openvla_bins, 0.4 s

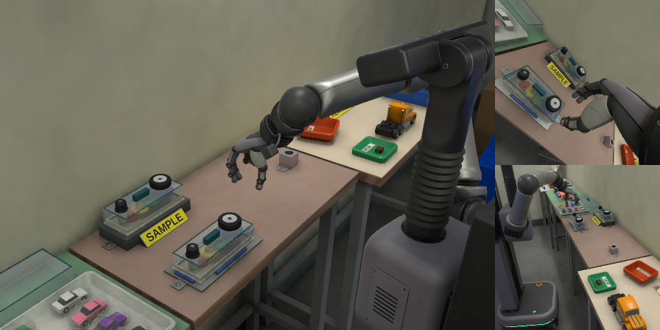R 1 30 1043, -2 87 49, -81 -30 51, 40, tips 12 13 105, 20 66 106, 5 66 105, -9 33 55. Base. Camera 712, 1 -87 -49

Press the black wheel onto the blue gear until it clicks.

128 128 128 128 128 128 203 128 126 128 128 130 128 128 131 128 128 128 128 128 128 128
